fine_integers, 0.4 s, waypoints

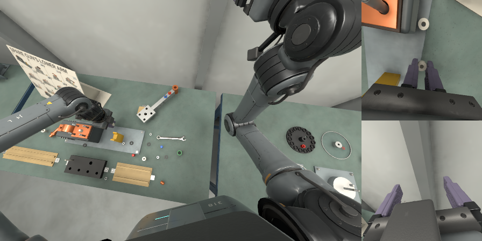R 538 -240 568, 99 0 -14, 0 -100 0, 94. L 487 335 55, 4 10 -99, 93 -36 0, 19. Base. Camera 211 -11 716, 30 -7 -95, -21 -98 0
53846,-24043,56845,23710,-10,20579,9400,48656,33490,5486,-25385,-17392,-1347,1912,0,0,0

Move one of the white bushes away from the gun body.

53836,-24036,56846,23727,0,20571,9400,54814,29384,3922,-25396,-17387,-1393,0,6,8,-1
